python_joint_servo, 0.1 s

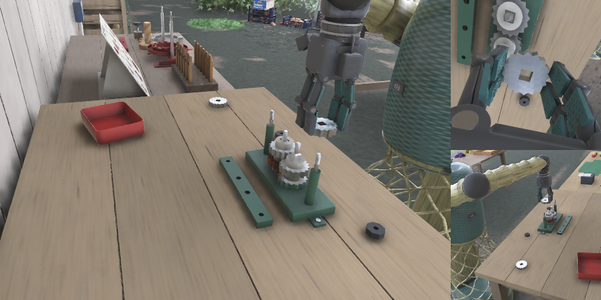R joints 113 -5 88 92 -68 -85 -10, 528 343 156, 0 1 -100, -96 -27 -1, 55. Torso joints 520. Base. Camera 742 909 418, -6 -86 -50, -100 4 4
arm.servo_j([1.966, -0.090, 1.533, 1.614, -1.184, -1.478, -0.167])
arm.gripper.move(0.055)
torso.move(0.520)
base.move(0.000, 0.000, 0.000)

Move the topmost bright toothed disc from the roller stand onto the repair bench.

arm.servo_j([1.971, -0.083, 1.534, 1.716, -1.184, -1.443, -0.079])
arm.gripper.move(0.045)
